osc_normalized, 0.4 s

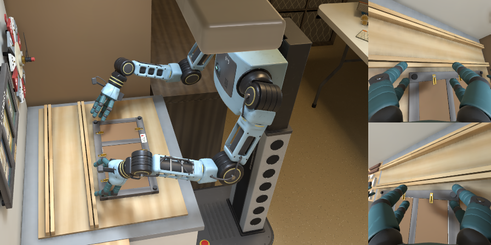R 566 -157 95, 56 43 -70, 4 -87 -50, 84, tips 19 -50 131, 19 50 131, -19 50 131, -19 -50 131. L 588 191 96, 55 -44 -71, -9 -87 48, 84, tips 19 51 131, 19 -50 131, -19 -50 131, -19 50 131. Base. Camera 628 1214 1233, -22 -72 -65, -97 24 6

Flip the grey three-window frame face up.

[0.048, -0.149, 0.002, 0.121, -0.082, -0.015, -0.51, 0.000, 0.000, 0.000, 0.000, 0.000, 0.000, 0.000, 0.000, 0.000, 0.000, 0.000, 0.000, 0.008, 0.044, 0.003, -0.146, -0.064, -0.003, -0.51, 0.000, 0.000, 0.000, 0.000, 0.000, 0.000, 0.000, 0.000, 0.000, 0.000, 0.000, 0.000, 0.000, 0.000, 0.000]
